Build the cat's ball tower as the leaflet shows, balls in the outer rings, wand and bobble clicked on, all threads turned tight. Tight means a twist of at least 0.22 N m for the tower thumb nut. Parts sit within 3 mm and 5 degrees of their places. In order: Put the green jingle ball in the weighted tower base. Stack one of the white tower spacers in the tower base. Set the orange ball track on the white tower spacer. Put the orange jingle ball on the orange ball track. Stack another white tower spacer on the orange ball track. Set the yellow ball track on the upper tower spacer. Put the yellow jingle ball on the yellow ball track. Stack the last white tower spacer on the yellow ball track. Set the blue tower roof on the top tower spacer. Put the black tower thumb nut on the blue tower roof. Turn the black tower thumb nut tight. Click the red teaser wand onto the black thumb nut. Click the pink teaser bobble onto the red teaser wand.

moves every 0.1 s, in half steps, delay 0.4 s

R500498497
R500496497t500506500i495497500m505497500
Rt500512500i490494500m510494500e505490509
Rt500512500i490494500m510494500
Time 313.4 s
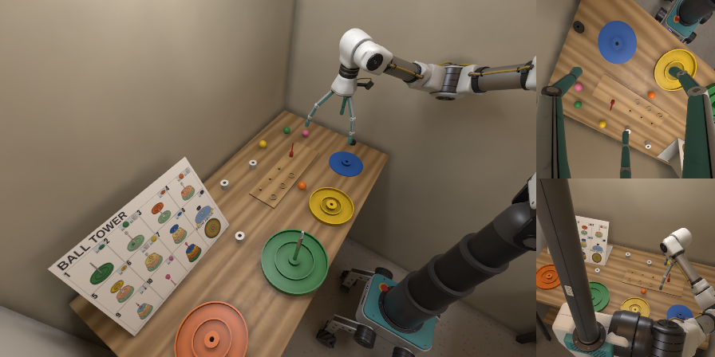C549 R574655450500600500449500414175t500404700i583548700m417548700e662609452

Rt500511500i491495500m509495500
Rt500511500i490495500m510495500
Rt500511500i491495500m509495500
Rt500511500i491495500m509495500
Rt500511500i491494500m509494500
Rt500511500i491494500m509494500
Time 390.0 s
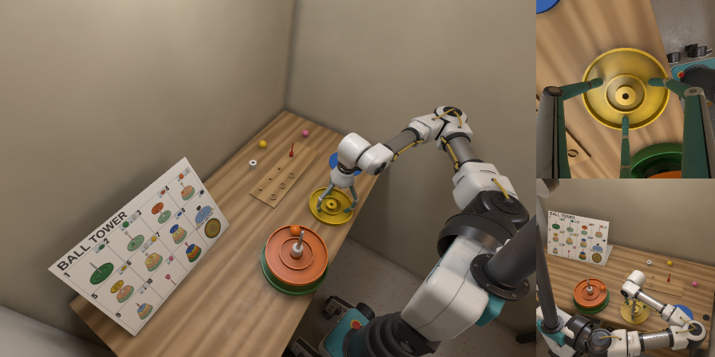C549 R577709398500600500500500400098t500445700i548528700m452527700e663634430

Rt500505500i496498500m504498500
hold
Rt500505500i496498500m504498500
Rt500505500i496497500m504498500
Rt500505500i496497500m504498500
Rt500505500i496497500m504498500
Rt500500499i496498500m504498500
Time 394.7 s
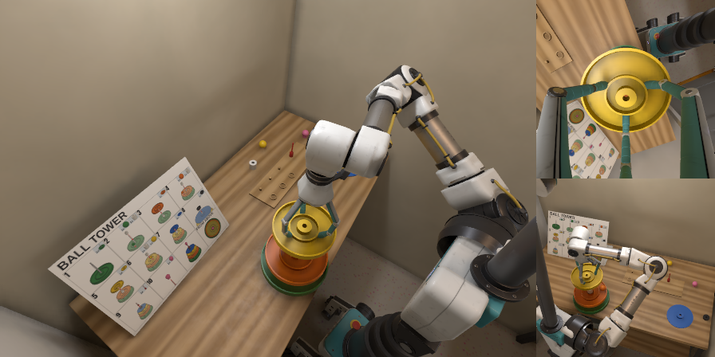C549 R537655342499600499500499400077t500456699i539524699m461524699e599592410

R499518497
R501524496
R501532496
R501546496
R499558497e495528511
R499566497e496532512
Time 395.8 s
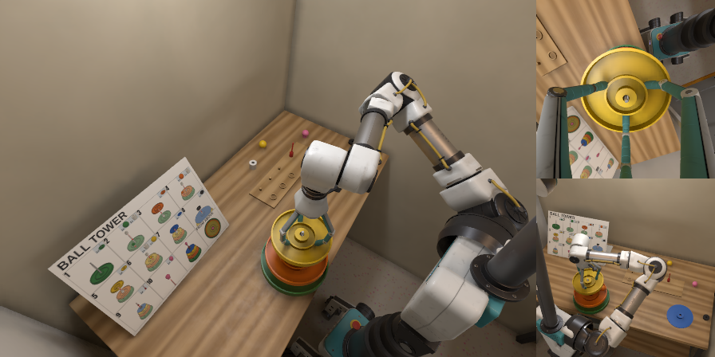C549 R537668342500600500500500400077t500456699i539524699m461524699e597597410

R501534498
R501526498
R499516497
hold
hold
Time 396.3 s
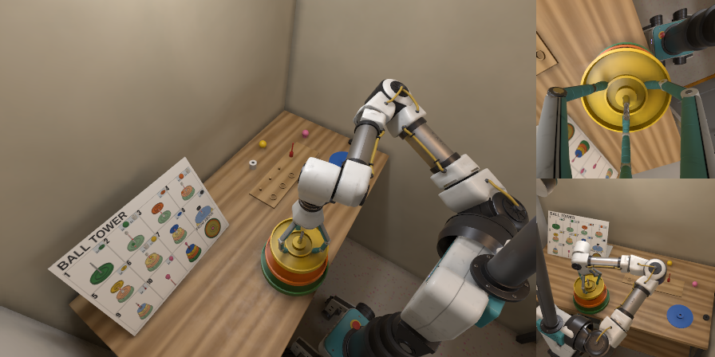C549 R537679342500600500500500400077t500456699i539524699m461524699e595603412

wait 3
Rt500511499i485491498m515491498
R499496497t500501500i500500501m500500501
Rt500499500i501500500m499500500
R499496497t500499500i501501500m499501500
R499494497t500498500i501501500m499501500
R499488497t500497500i502501500m498501500
R501470498t500493500i505502499m495502499
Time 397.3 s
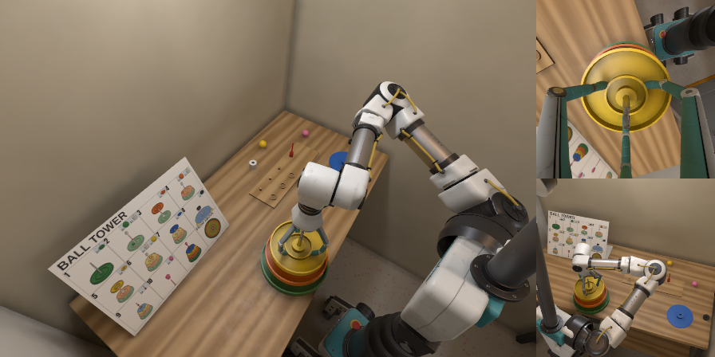C549 R537682342500600500500500400080t500455699i540525700m459525700e595605412

R499454504i504501500m496501500
R496440527502500501500t500496501
R490440554503500502500i501500500
R484456589503500502500e552488526
R479478614503500502500
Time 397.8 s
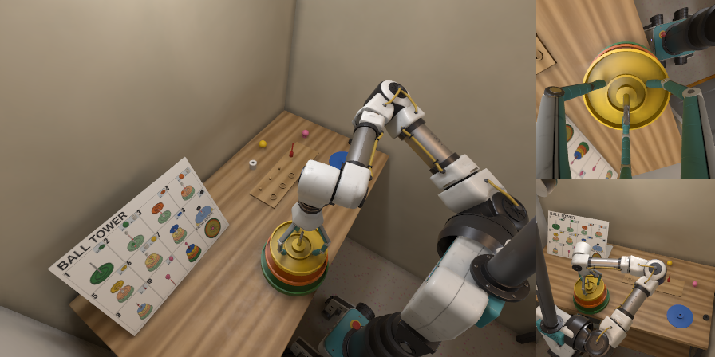C549 R537680342500600500500500400087t500451699i543526700m457526700e595604412

R476500632505500503500
R475514638
R475520641505500503500
R475524641505500503500e553532532
R475524641507500505500
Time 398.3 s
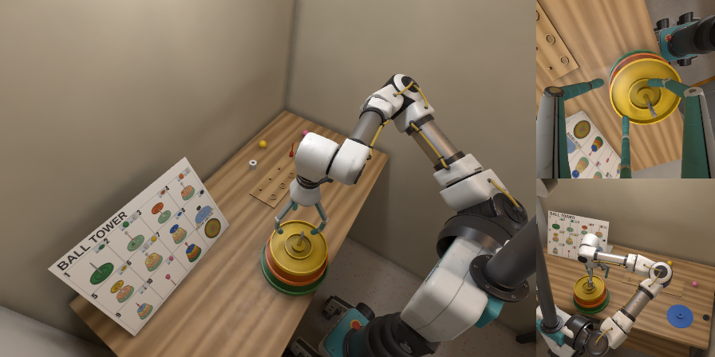C549 R535671354499600501500501400094t500447700i546527699m454527700e602601415

R475524641507500505500
R474524640507500505500
R474524643507500505500
R474524643507500505500
R475522641507500505500e519526511
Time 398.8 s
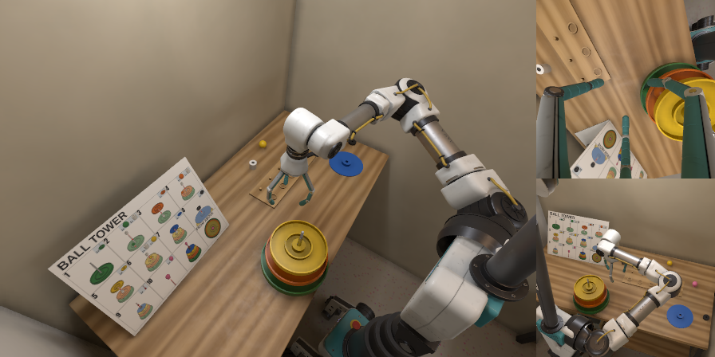C549 R529675385496600504500504400094t500447700i546527699m454527700e613607422

R475524641507500505500e510522507
R474522640507500505500e502520504
R474522640507500505500e496524502
R475524641e484524499
R475524641507500505500
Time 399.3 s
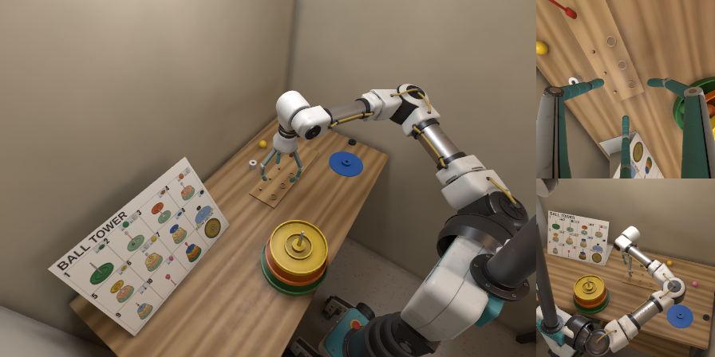C549 R523680414494600507500507400094t500447700i546527699m454527700e618614425

R474522640
R475522638507500505500
R476522637507500505500
R476522629507500505500
R478522619507500505500
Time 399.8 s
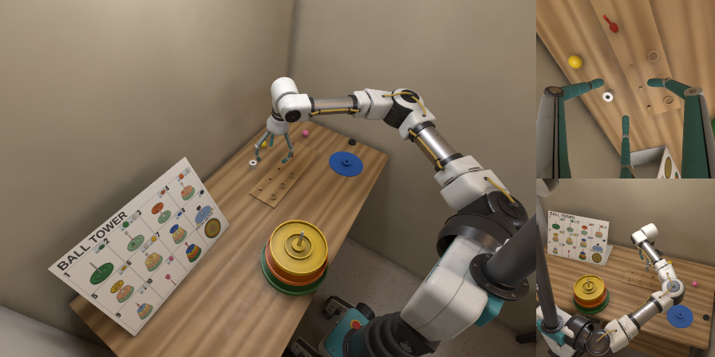C549 R519685440492599509500509400094t500447700i546527699m454527700e616617426

R483522602
R486522583505500503500
R492524560
R493524541505502503500
R497518522
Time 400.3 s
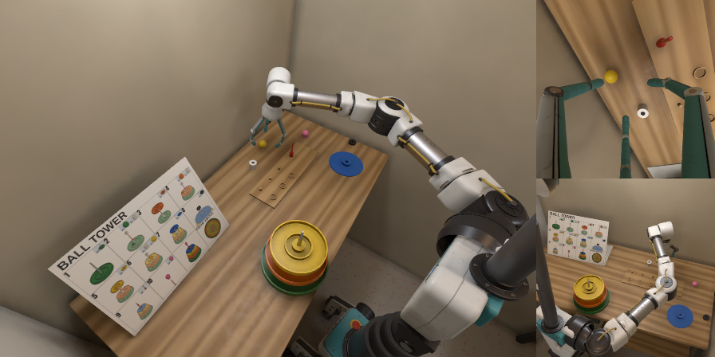C549 R513690470489599512500512401094t500447700i546527699m454527700e606623422

hold
hold
hold
hold
hold
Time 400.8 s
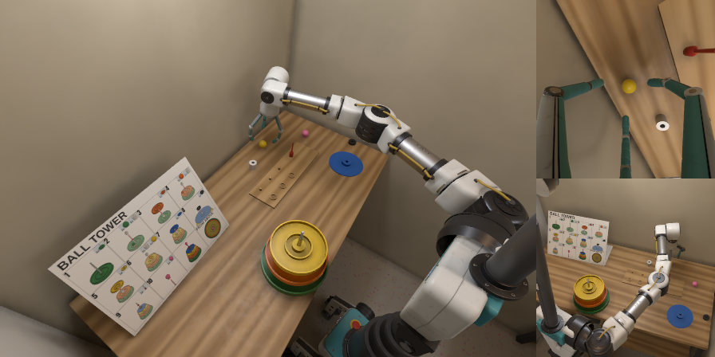C549 R511695481487598514499514401094t500447700i546527699m454527700e596626417

hold
hold
hold
R503496495
hold
hold
R502496494
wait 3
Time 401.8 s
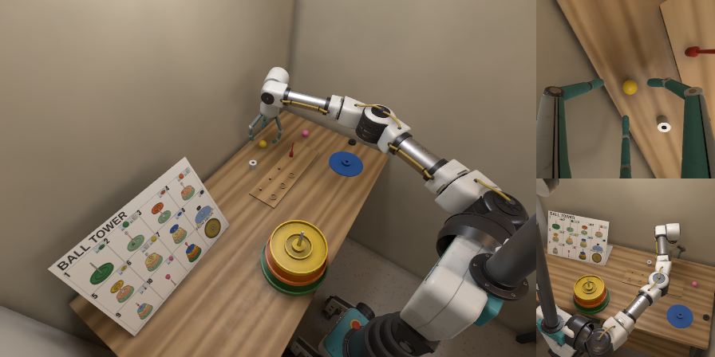C549 R511696481487598514499514401094t500447700i546527699m454527700e596627417

R502512494t500503500i498498500m502499500e491504496
R503526492t500508500i493496500m507496500
R503538492t500512500i489494500m510494500
R503542492t500512500i489494500m510494500
R502540494t500512500i490494500m510494500
R502534494t500502500i498498500m503498500
R503528495t500510498i488493498m512493497
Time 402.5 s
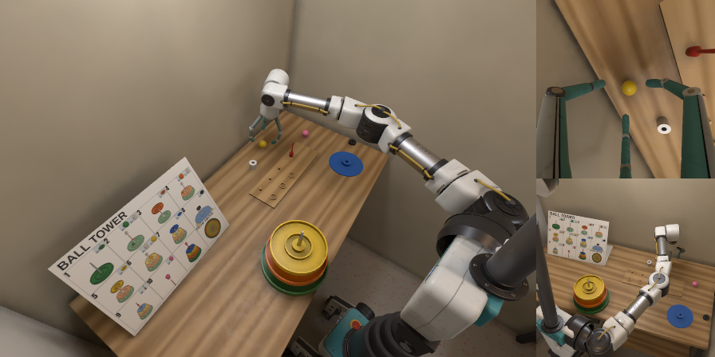C549 R511698481487598514499514401083t500452700i542524699m458524700e597627418

R502520497t500504500i497498500m504498500
R501512496t500501500m502499500
Rt500508498i490495498m510494498
Rt500501500i500500501m500500501
Rt500499501i502501501m498501501
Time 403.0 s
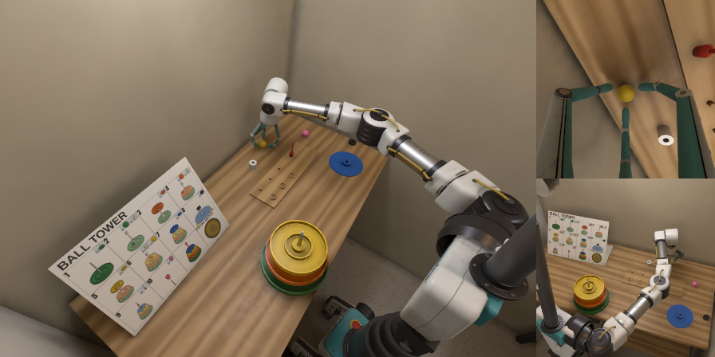C549 R511706481487598514499514401049t500468699i527515698m473516698e598631418

hold
hold
Rt500503500i497498500m503498500
Rt500505500i495497500m504497500
Rt500505500m504497500
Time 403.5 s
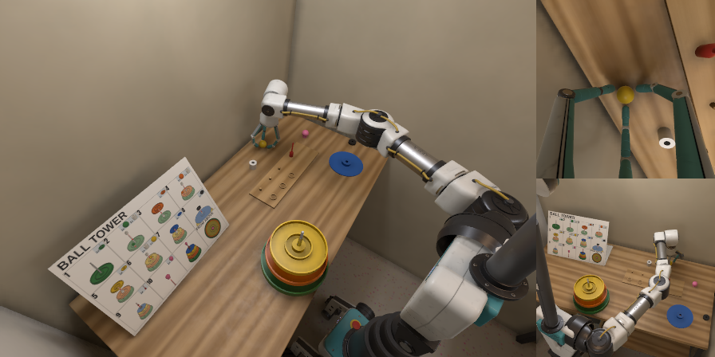C549 R511707481487598514499514401047t500469699i526515700m474515700e598632418

Rt500505500i495498500m505498500
Rt500505500i495498500m505498500
Rt500505500i495497500m505498500
Rt500501500i499499500m501499500
Rt500507498i491494497m509494497
Rt500513496i483490494m517490494
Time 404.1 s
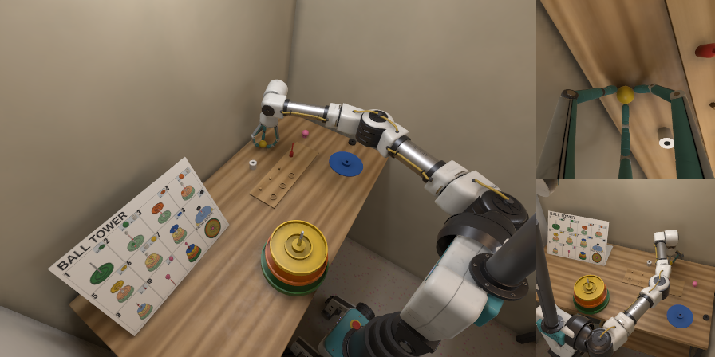C549 R511707481487598514499514401038t500474700i522513700m478512700e598632418

Rt500517494i478487491m522488491
R503494495i479488492m521488492
R503478492
R505460486498498499500
R506444463
R513438436497498498500e541464521
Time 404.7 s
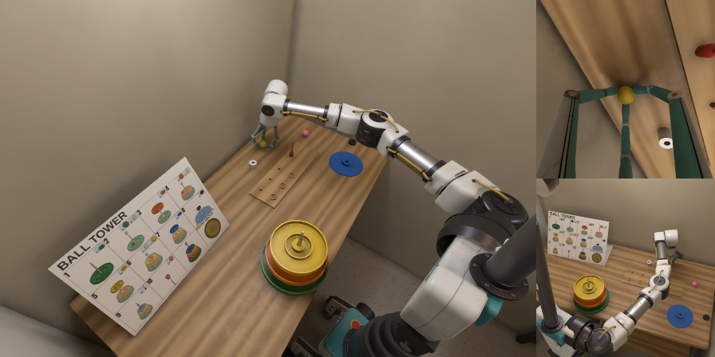C549 R511707481487598514499514401030t500479699i519511699m482511699e598632418

R519440406498498496500
R524446385496496495500
R525454369496496495500
R527458363493496495500e554476520
R526458360493496495500e546474515
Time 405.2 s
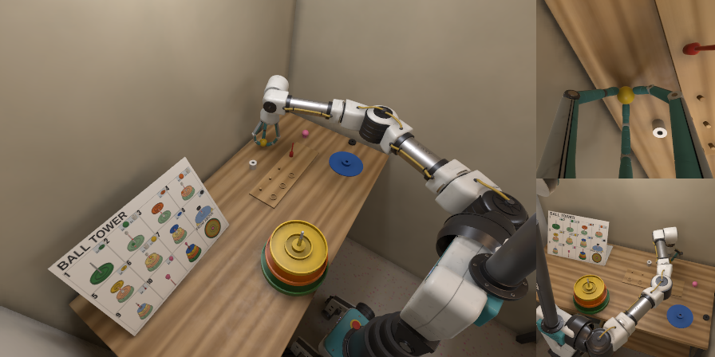C549 R512700476488598513500514401030t500479699i519511699m482511699e602628420

R528458361e536472511
R526460360495496494500
R528460361495498494500
R526460360495496494500
R525460362493496495500e504474498
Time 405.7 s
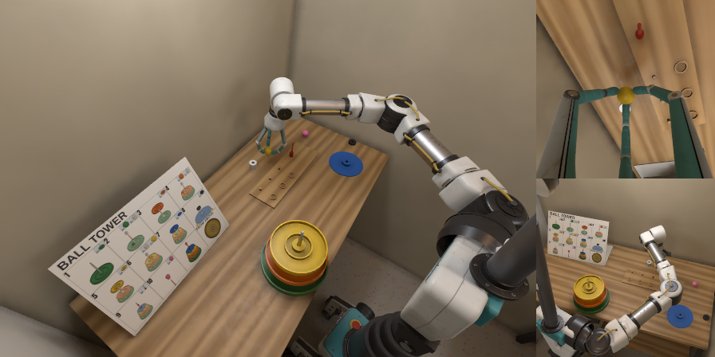C549 R517691452490599511502511401030t500479699i519511699m482511699e615622426

R525460362493496495500
R525460362495498494500
R526460360495498494500
R525460362495496494500
R525460362e482470487
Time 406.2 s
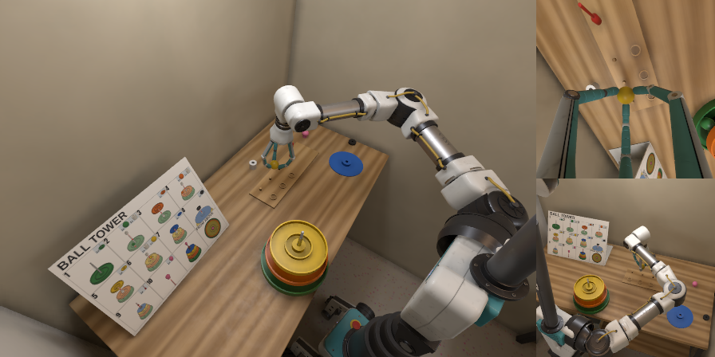C549 R521684427492599508505509400030t500479699i519511699m482511699e619616426

R525460362493496495500t500514496i478488491e477466484
R527462363495496494500
R526462365495496494500
R523466372
R523470382495498497500
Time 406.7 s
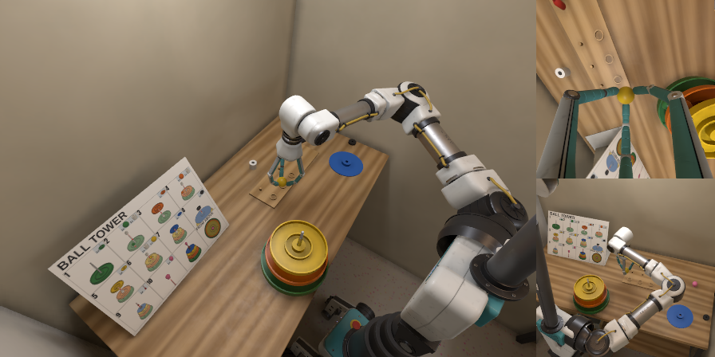C549 R527677400495600505507505400030t500479699i519511699m482511699e616611424

R520476397495498497500
R517484412495498497500e474482482
R513496431e479488485
R508506450
R504508469
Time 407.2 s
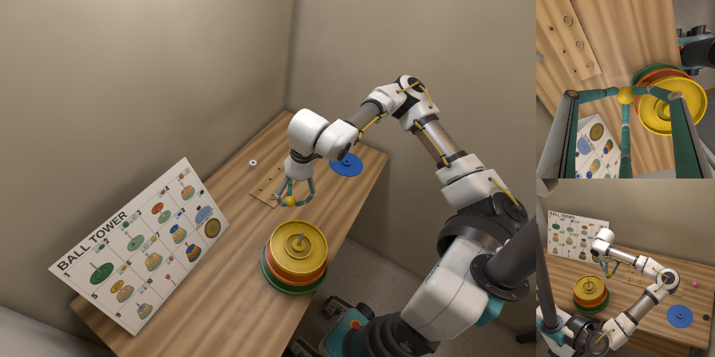C549 R532670374498600503509503400030t500479699i518511699m482511699e610604420

R503506482498500499500
R500500493498500499500
hold
hold
hold
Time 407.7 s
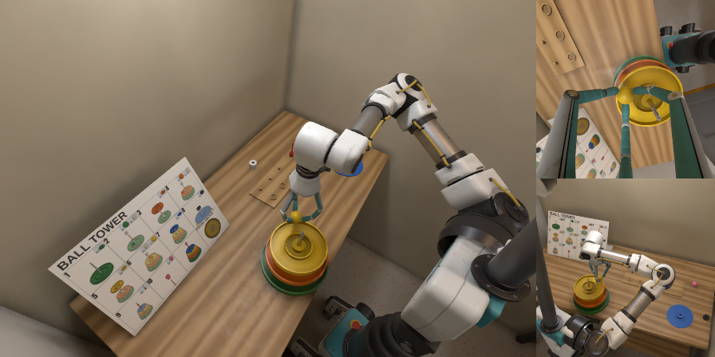C549 R535669359500600500510500401030t500479699i518511699m482511699e605601417

Ri479487492m522488492
hold
hold
hold
R499500497
R498500499
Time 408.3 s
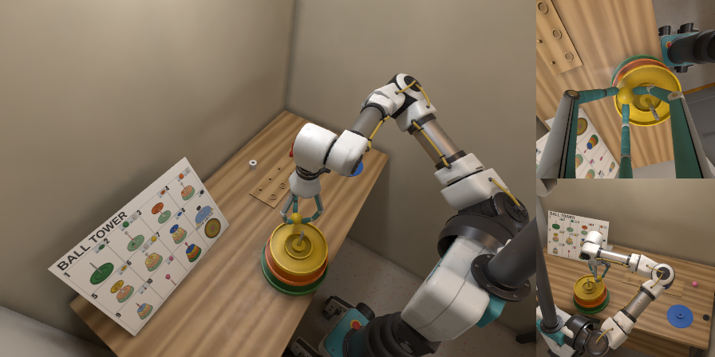C549 R535669358500600500511500401030t500479699i518511699m482511699e605601417

hold
R498500499
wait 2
R499502494
R500508493
R500520493
R502530494
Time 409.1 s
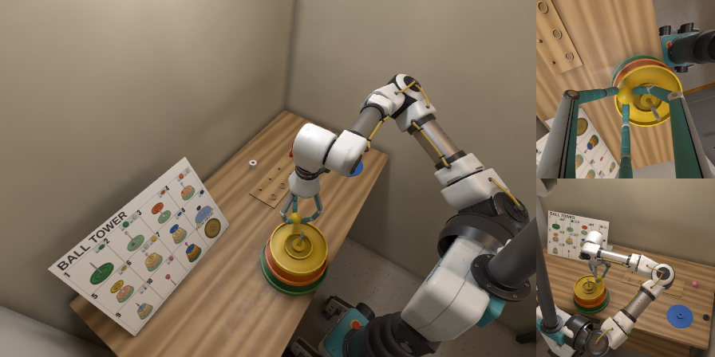C549 R535669358500600500510500401030t500479699i518511699m482511699e605602417

R501536496
R499536497
R499532497
R499526497
R499516497
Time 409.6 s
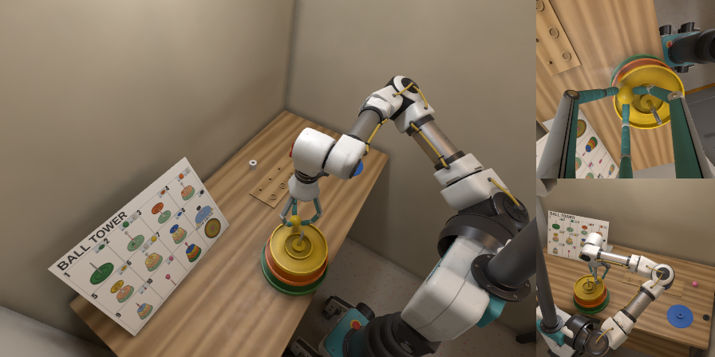C549 R535673358500600500510500401030t500479699i518511699m482511699e604603417

hold
hold
hold
hold
Rt500507498i489494496m511494496
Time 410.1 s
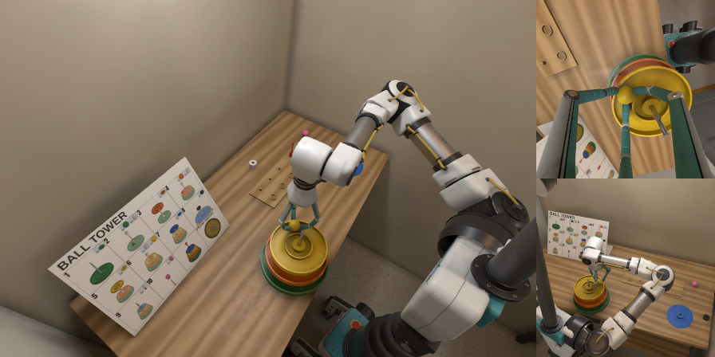C549 R535678358500600500511500401030t500479699i518511699m482511699e603607418

R499496497t500501500i500500501m500500501
Rt500499500i501500500m499500500
Rt500498500i501501500m499501500
R501494496t500498500i501501499m499501499
R499488497t500498500i502501500m498501500
R499472497t500495500i505502500m495502500
R498456503e506474495
